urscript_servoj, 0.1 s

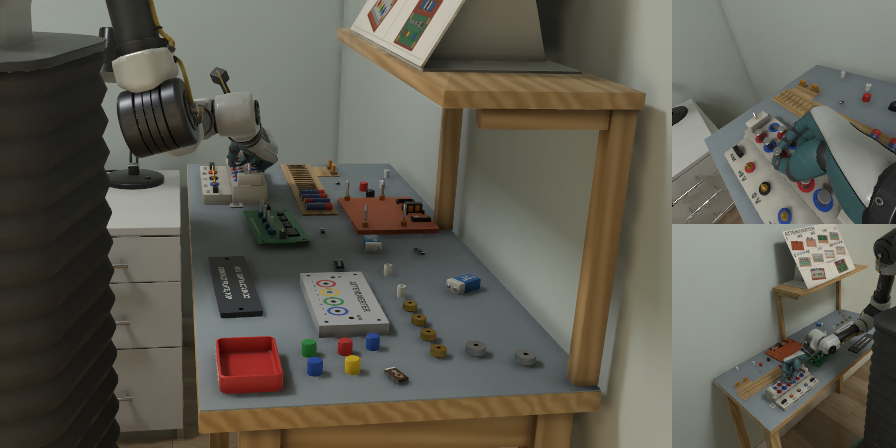R joints -19 18 104 8 -30 70, 417 -298 55, 49 51 -70, 72 -70 -1, 3, tips 15 34 124, 16 59 125, 7 45 62, -10 43 56, -22 42 50. Torso joints 448. Base. Camera -1236 -644 474, 95 9 -31, 10 -99 4
servoj([-0.3302, 0.3111, 1.8178, 0.1479, -0.5197, 1.2196])
rq_move(248)
set_thumb([0.015, 0.034, 0.124])
set_index([0.016, 0.059, 0.125])
set_middle([0.007, 0.045, 0.062])
set_ring([-0.010, 0.043, 0.056])
set_little([-0.022, 0.042, 0.050])
set_torso([0.448])
set_base([0.000, 0.000, 0.0000])

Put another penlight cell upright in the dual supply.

rq_move(242)
set_thumb([0.015, 0.032, 0.124])
set_index([0.016, 0.062, 0.125])
set_middle([0.007, 0.045, 0.063])
set_ring([-0.011, 0.042, 0.056])
set_little([-0.021, 0.042, 0.050])
set_base([0.000, 0.000, 0.0002])
